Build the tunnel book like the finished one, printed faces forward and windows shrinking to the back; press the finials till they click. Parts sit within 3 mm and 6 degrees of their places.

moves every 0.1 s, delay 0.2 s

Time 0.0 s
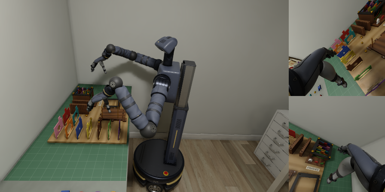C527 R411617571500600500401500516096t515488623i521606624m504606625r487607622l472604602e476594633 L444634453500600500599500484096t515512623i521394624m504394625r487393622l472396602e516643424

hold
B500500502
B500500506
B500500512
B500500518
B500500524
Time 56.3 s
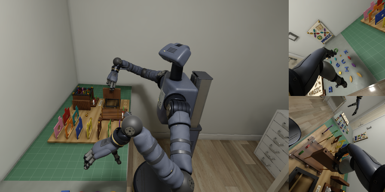C527 R445640537473596496508498400012t516533624i523561625m507561625r490542556l478542551e508626606 L471634361500600500600500505096t515512623i521394624m504394625r487393622l472396602e548643348

R500503500
hold
hold
hold
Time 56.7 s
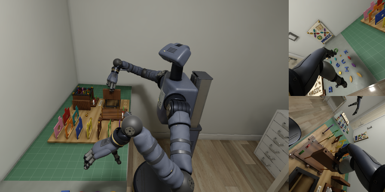C527 R445641537473596496508498400012t516533624i523561625m507561625r490542556l478542551e509626607 L471634361500600500600500505096t515512623i521394624m504394625r487393622l472396602e548643348

R500509501
R501521501e509502504
R501533501499500499500e511504504
R500540501t501527489i499487496r499501500e511507503
R500539501
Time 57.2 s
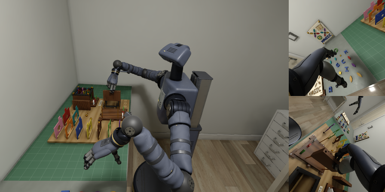C527 R445646537474596496508498400012t516533624i523561625m507561625r490542556l478542551e510627607 L471634361500600500600500505096t515512623i521394624m504394625r487393622l472396602e548643348

R501533501500499500500
R501522501
R501513501t501520492i498490496m499489495
Rt500507498i499497499m499496499
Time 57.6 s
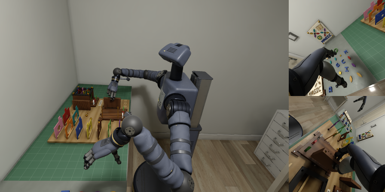C527 R445662538475597495509497400012t516534624i524561625m507561625r490543556l478542551e514630608 L471634361500600500600500506096t515512623i521394624m504394625r487393622l472396602e548643348

Rt500499500i500501500m500501500
Rt500498500i500502500m500502500
R500500500t500497500i500503500m501503500
R500500500t500496500i500504500m500504500
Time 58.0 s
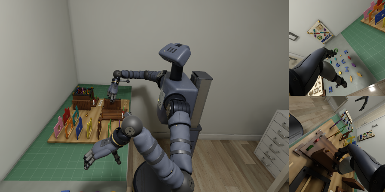C527 R445666538474597495509497400014t516532624i524562625m507562626r490543556l478542551e515631608 L471634361500600500600500506096t515512623i521394624m504394625r487393622l472396602e548643348

Rt500494500i500506500m500506499r500498503l501498502
Ri500504500r501497504l500499503
Rr500498506l500499504
Rl500499503
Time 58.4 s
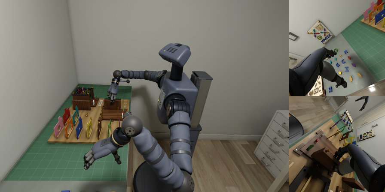C527 R445666538474597495509497400023t515528624i524567625m507567626r490542557l478542551e515631608 L471634361500600500600500505096t515512623i521394624m504394625r487393622l472396602e548643348

Ri499500500r500500503l501497504
Rr500500502l501498503
Rr500500502
Rr500500502l500500501
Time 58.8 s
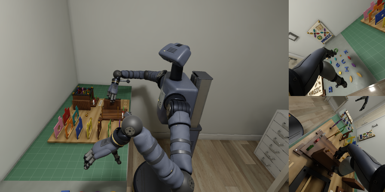C527 R445666538474597495509497400029t515525624i524569625m507569625r490540563l478539556e515631608 L471634361500600500600500505096t515512623i521394624m504394625r487393622l472396602e548643348

Rr500500502l500500501
R500498500
R500490500l500501501
R500481500
R497472500
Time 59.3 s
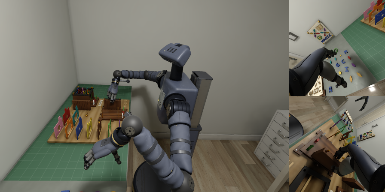C527 R445665538474597495509497400029t515525624i523569625m507569625r490540566l478538559e515631608 L471634361500600500600500505096t515512623i521394624m504394625r487393622l472396602e548643348

R492467500
R483473499501501501500
R472484497
R462496497501500501500
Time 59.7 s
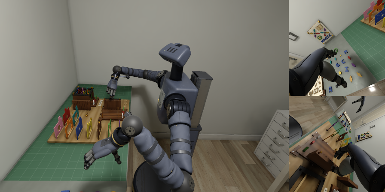C527 R443654538474596495509497400029t515525624i523569625m507569625r490540566l478539559e512629607 L471634361500600500600500506096t515512623i521394624m504394625r487393622l472396602e548643348

R455506497501501502500
R451510497501501503500
R450510497502501503500e469501474
R450510497502501503500e470498473
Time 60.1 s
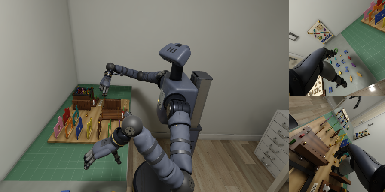C527 R428651536472596496508499400029t515525624i523569625m507569625r490540566l478539559e499632599 L471634361500600500600500506096t515512623i521394624m504394625r487393622l472396602e548643348

R449510497502501504500e470497470
R449510497501501504500e470495467
R450510497501501503500
R455509497502501503500
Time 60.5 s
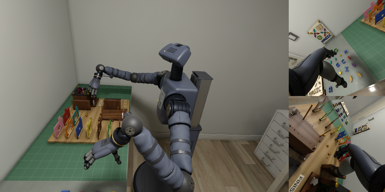C527 R405656535469595499507501400029t515525624i523569625m507569625r490540566l478539559e485632586 L471634361500600500600500506096t515512623i521394624m504394625r487393622l472396602e548644348

R463509498502501503500
R477511499
R489512500500501502500
R496508502
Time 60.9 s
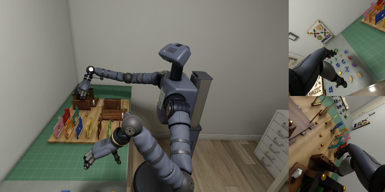C527 R386660534466594501506503400029t515525624i523569625m507569625r490540566l478539559e473627570 L471634361500600500600500506096t515512623i521394624m504394625r487393622l472396602e548643348

hold
R500501500
hold
R500500500
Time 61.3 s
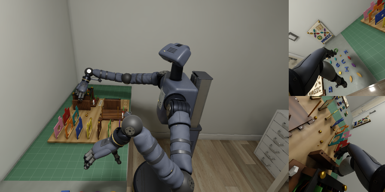C527 R383663534465594501505503400029t515525624i523569625m507569625r490540566l478539559e472627567 L471634361500600500600500505096t515512623i521394624m504394625r487393622l472396602e548643348

hold
hold
hold
R499506500t500502500i500499500m499500500
R498513499501500501500t501511498i500494499m499496499r500500499l501500499
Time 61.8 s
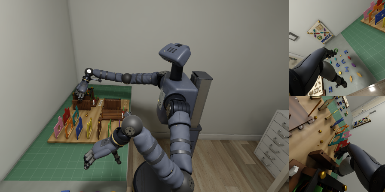C527 R383663534465594501505503400029t515525624i523569625m507569625r490540566l478539559e472627567 L471634361500600500600500505096t515512623i521394624m504394625r487393622l472396602e548643348

R499516499t500502500i500498500m500499500r500501500l501500500
R500514500t500509498i500495499m500495499r500501498l501500498
R500507501t499499501i500498500m500499501r500500501l500500501
Rt499501501i500496500m500497501
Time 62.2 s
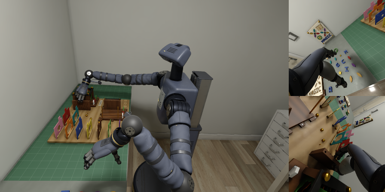C527 R382669533464593502505504400021t516531624i523565625m506567624r490540565l479539559e472629567 L471634361500600500600500506096t515512623i521394624m504394625r487393622l472396602e548643348

R500500500t500495501i500502501m500497501
Rm500495500
Rt500497500m500495500
Ri500501500m500495500
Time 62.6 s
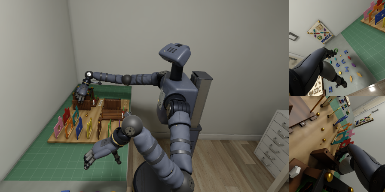C527 R382670533464593502505504400019t515530624i523564625m506564625r490540566l479539560e472630566 L471634361500600500600500506096t515512623i521394624m504394625r487393622l472396602e548643348

Rm500495500
Rm500495500
Rt501510498i500495499m500497498r500500499l500500499
Rt502521494i499490497m499493496r500500497l500500497
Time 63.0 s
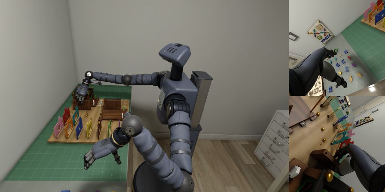C527 R382670533464593502505504400020t515527624i523566626m506558626r490540566l479539560e472630566 L471634361500600500600500506096t515512623i521394624m504394625r487393622l472396602e548643348

Rt503530489i498486495m499489493l501500497
Rt502525490m499485492r500500497
Rt502525491i499490497m499484492r500500497l501501498
Rl501500498
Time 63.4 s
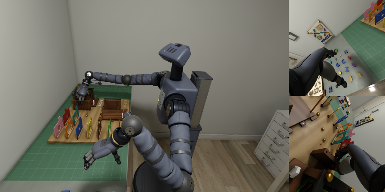C527 R382670534464593502505504400012t515532624i523560624m506559625r490540563l479539557e472630566 L471634361500600500600500506096t515512623i521394624m504394625r487393622l472396602e548643348

Rr500500497l500500498
Rt503525490r500500497l500500498
hold
R500498500r500501497l500501498
R500490500
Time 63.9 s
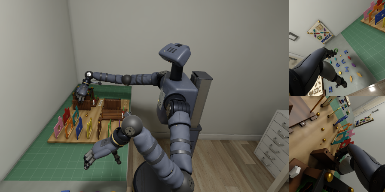C527 R382670534464593502505504400012t515532624i523560624m506559625r490540559l479540554e472630566 L471634361500600500600500506096t515512623i521394624m504394625r487393622l472396602e548643348

R501480500500501500500
R504472499500505500500r500501499l500501499
R507471496500511500500
R512478494500518500500e513502524
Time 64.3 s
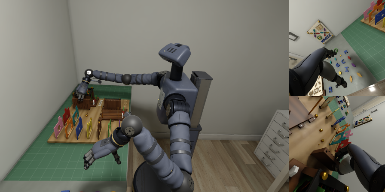C527 R383664534464593502503504400012t516532624i524560625m506559625r490541557l479541552e472628567 L471634361500600500600500505096t515512623i521394624m504394625r487393622l472396602e548643348

R516487492500523500500t501524490r499501499l500501499e517505527
R519490490499526500500
R520491489499528500500
R520491488499529500500
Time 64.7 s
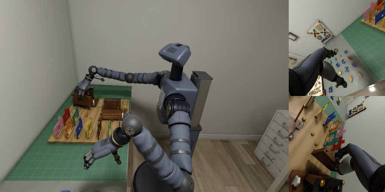C527 R388656531466593513475504403012t516532624i524560625m506559625r490542556l478542551e477629576 L471634361500600500600500505096t515512623i521394624m504394625r487393622l472396602e548643348

R521491488500529500500
R520490489500529500500
R519490490499530500500
R519491490499530500500
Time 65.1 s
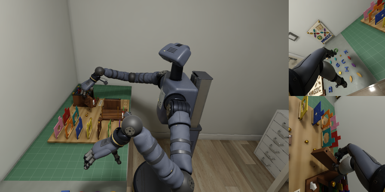C527 R398652527474593526436504423012t516532624i524560625m506559625r490542556l478542551e481630582 L471634361500600500600500505096t515512623i521394624m504394625r487393622l472396602e548643348

R519491490500530499500
R519490489500529499500
R519490489500529500500t500524491i498489496r500501500
R519491490500530500500
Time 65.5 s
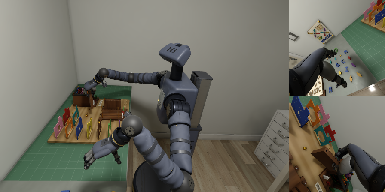C527 R406648523488593534409503459012t516532624i524560625m506559625r490542556l478542551e479630579 L471634361500600500600500506096t515512623i521394624m504394625r487393622l472396602e548643348

R519491491500530499500e485492476
R519491491500529499500e485480480
R518491490500528499500e487456490
R518491490500528499500e489433492 Le500499500
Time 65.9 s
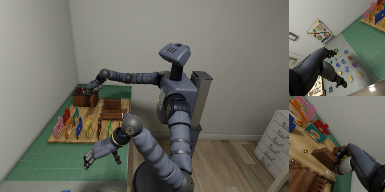C527 R415644519503593535400503502012t516532624i523560625m506559625r490543556l478542551e473628570 L471634361500600500600500505096t515512623i521394624m504394625r487393622l472396602e548643348

R519490492500529499500e494428489
R520490493500530499500e498434482
R519490493500530500500e501443477
R519490493500530500500e503453475
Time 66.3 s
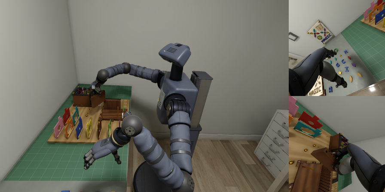C527 R424641515518593531410503543012t515532624i523560625m506559625r490543556l478542551e468603565 L471634361500600500600500506096t515512623i521394624m504394625r487393622l472396602e548643348

R519491492500530500500e505460475
R519493492500529500500e505467476
R520494492500529500500e505475479
R520494492499529499500e506479482
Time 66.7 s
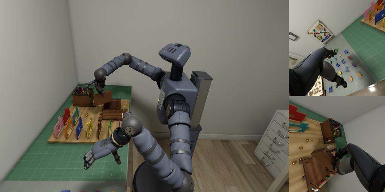C527 R433637511530593520438502579012t515532624i523560625m506559625r490543556l478542551e470582554 L471634361500600500600500506096t515512623i521394624m504394625r487393622l472396602e548643348

R520495493499529499500e506482485
R517496494500525500500t499524491e506483487
R514498495500520500500e505488491
R510504497500514499500e501497496
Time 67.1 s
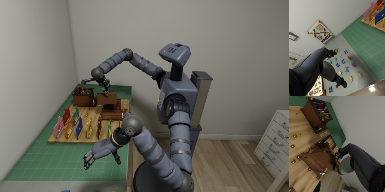C527 R442635508535593505478503597012t515532624i523560625m506559625r490543556l478542551e472572547 L471634361500600500600500505096t515512623i521394624m504394625r487393622l472396602e548643348

R505511498500507499500
R502510499
R501504500500501500500
hold
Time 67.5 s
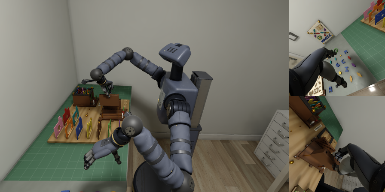C527 R446638506536593499495503600012t514532624i523559624m506559625r490543556l478542551e473569544 L471634361500600500600500506096t515512623i521394624m504394625r487393622l472396602e548643348

hold
hold
hold
R500500501499499501500
R502499502499498502500e504493502
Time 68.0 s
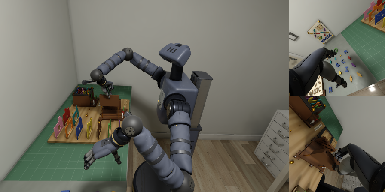C527 R446638506536593499496503600012t514532624i523559624m506559625r490543556l478542551e473570544 L471634361500600500600500505096t515512623i521394624m504394625r487393622l472396602e548643348

R502500503500498502500e506490500
R502502501e504493497
R500504500e502497497
R500505500e500500499
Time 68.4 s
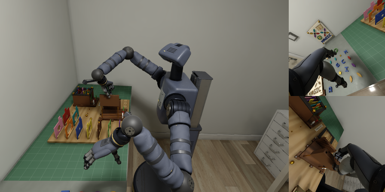C527 R446638507534594499493503600012t514532624i523559624m506559625r490543556l478542551e474568545 L471634361500600500600500505096t515512623i521394624m504394625r487393622l472396602e548643348

R500505501e499501500
R500504501
R500503500
hold
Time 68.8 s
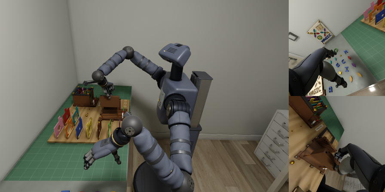C527 R446640507534594499493503600012t514532624i523559624m506559625r490543556l478542551e474567544 L471634361500600500600500506096t515512623i521394624m504394625r487393622l472396602e548643348

hold
hold
R501510500
R501522500
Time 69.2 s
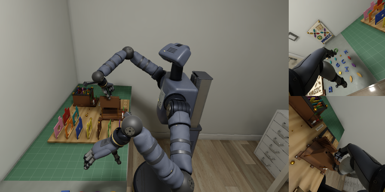C527 R446641507534594499493503600012t514532624i523559624m506559625r490543556l478542551e474568543 L471634361500600500600500506096t515512623i521394624m504394625r487393622l472396602e548643348

R500533500
R500539499
R501539499
R500533499e493516494
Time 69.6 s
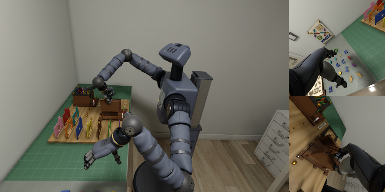C527 R446652507534594499493503600012t514532624i523559624m506559625r490543556l478542551e472572543 L471634361500600500600500506096t515512623i521394624m504394625r487393622l472396602e548643348

R500522499
R500512500t501519494i499492497m500488494
R501505500t500506498i500497499m500496498
Rt500499500i500501500m500501500
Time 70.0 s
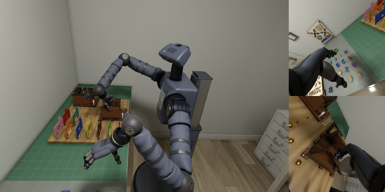C527 R446665506534594499493503600012t514532624i523559624m506559625r490543556l478542551e468580541 L471634361500600500600500505096t515512623i521394624m504394625r487393622l472396602e548643348

Rt500498500i500502500m499502500
Rt500497500i500503500m500503500
Rt500496500i500504500m500504500
Rt500495500i500507501m500508500r500498503l501498503
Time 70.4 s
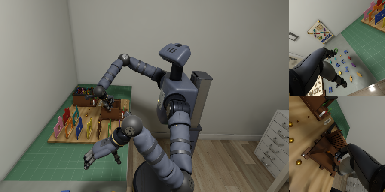C527 R447666506534594499493503600017t515529624i523562625m506561626r490543556l478542551e468580541 L471634361500600500600500505096t515512623i521394624m504394625r487393622l472396602e548643348

Ri500505501m500506500r500497504l501497504
Rt500499500r500500505l500499504
Rr500500503l500499502
Rr500500502l500500502
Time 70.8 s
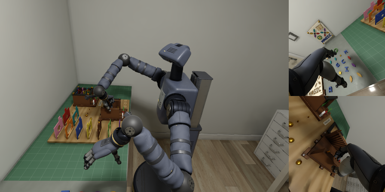C527 R447666506534594499493503600028t514525624i523568625m506568626r490541559l479540554e468580541 L471634361500600500600500506096t515512623i521394624m504394625r487393622l472396602e548643348

Ri500501500r500500502
Rr500500502l500500502
Rr500500502
Rr500500502l501500502
R500498500r500500502
R500490500
R500480499t501503501i500495500m500495500r500499501l500499501
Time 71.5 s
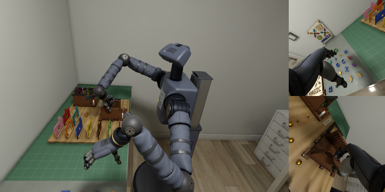C527 R447666506534594499493503600029t514525624i523569626m506569626r490541564l478540558e468580541 L471634361500600500600500506096t515512623i521394624m504394625r487393622l472396602e548643348

R501470497500497500500t501504501m500494500r500499501
R502467492500492500500t500505500i500494500
R502476484501486500500t500503499i500498499m500498499
R503489476501480500500t501512496i500494498m500494497r500500498l501501499e504489479
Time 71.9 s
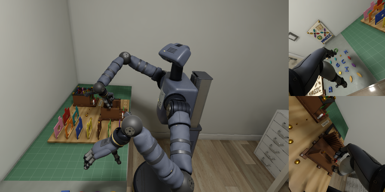C527 R447657506534594500491503600023t515527625i523565626m506565626r490540566l478539559e470576541 L471634361500600500600500505096t515512623i521394624m504394625r487393622l472396602e548643348

R505497470501475501500t500505499i500497499m500497499r500501500l501500500
R506501466502472501500t501512497i499494499m500494498r500500498l501501498
R506502465502470501500t502518493i499491497m500492496r500500497l500500497
R506503465501470501500t502519492i499490497m500490496r500500497l501500497
